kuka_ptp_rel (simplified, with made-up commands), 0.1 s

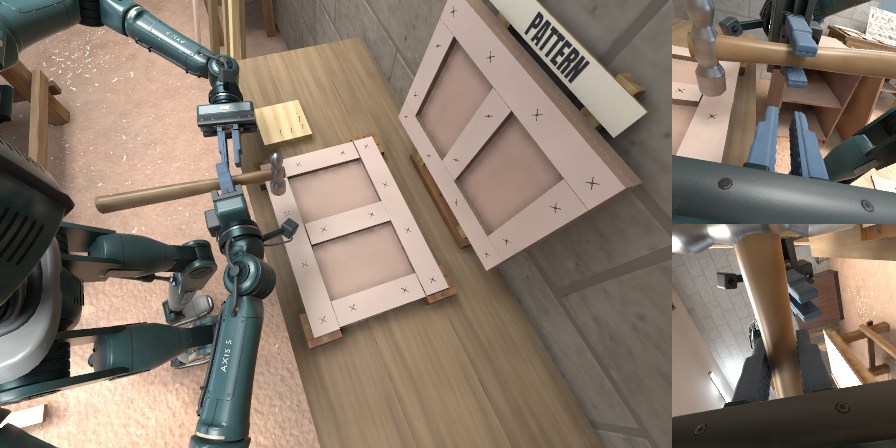R joints 45 43 -68 116 -53 26 22, 363 46 150, 0 100 -9, -6 -9 -99, 23. L joints 57 61 -81 103 -20 55 -103, 379 103 115, -17 -97 -16, -98 17 1, 13. Torso joints 351. Base. Camera 416 -325 646, 19 39 -90, 94 -34 5

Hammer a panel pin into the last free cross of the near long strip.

R: PTP_REL {A1 -0.10, A2 0.00, A3 0.12, A4 -0.09, A5 0.12, A6 0.12, A7 -0.13}
R: GRIP(0.4)
L: PTP_REL {A1 0.04, A2 -0.09, A3 -0.02, A4 -0.08, A5 -0.03, A6 -0.01, A7 0.07}
SET_base({forward 0.5, left 14.1, turn_left -0.02})
